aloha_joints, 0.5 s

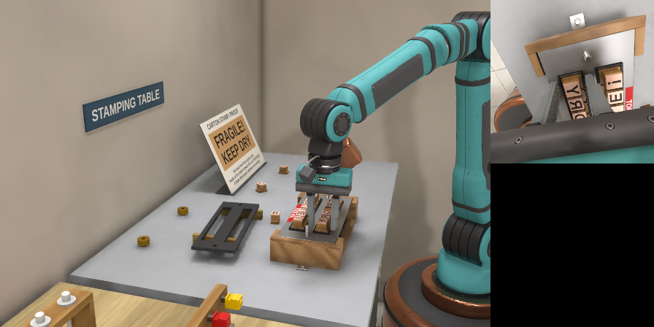R joints -38 6 104 0 70 146, 564 392 77, 0 0 -100, 95 -31 0, 37. Camera 714 1428 527, 1 -96 -29, -100 -1 -1
[-0.662, 0.100, 1.818, 0.000, 1.223, 2.548, 0.33]

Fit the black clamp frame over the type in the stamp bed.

[-0.599, 0.104, 1.701, 0.000, 1.333, 2.462, 0.70]
